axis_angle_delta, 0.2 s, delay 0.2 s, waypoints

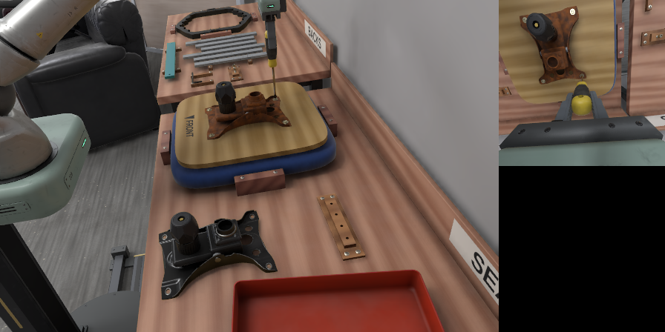R 652 309 256, 0 0 -100, 5 100 0, 31. Base. Camera 492 -770 624, 4 81 -58, 99 -13 -11

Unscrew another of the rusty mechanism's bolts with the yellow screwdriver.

position: 0.0 0.1 -0.2; rotation: 0.00 0.00 1.00 48.5; gripper: 2.1
base: 0.0 0.0 0.0
